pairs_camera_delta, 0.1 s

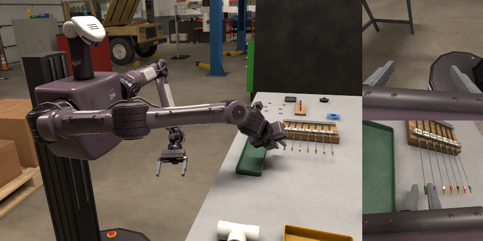R 338 81 1033, 64 36 68, 77 -35 -53, 17. L -49 241 1368, -13 75 -65, -96 6 26, 110. Camera 1343, -5 -94 -34

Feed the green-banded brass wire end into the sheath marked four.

R: position x=-14 y=-13 z=-16 | L: position x=+0 y=+0 z=+0 rotation rx=+0.0 ry=+0.0 rz=-0.1
